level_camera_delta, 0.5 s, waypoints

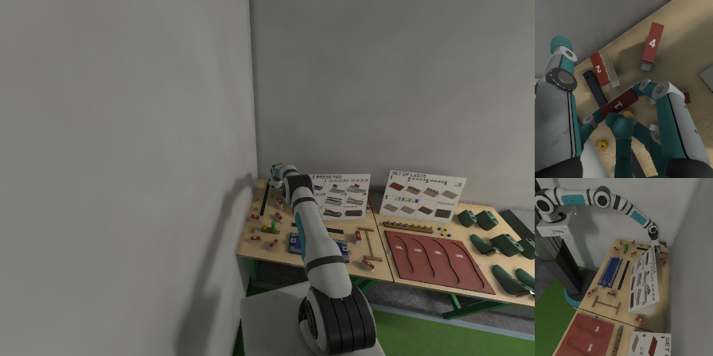R 66 909 862, 2 93 37, -6 37 -93, 80, tips 0 -107 138, 34 -12 148, -9 -12 117, 13 -18 91, -32 -12 147. Base. Camera 1791, 0 69 72, 100 0 0

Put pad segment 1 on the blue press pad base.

R520445394491546505501t500500500i485502495m499498496r500501503l514501495
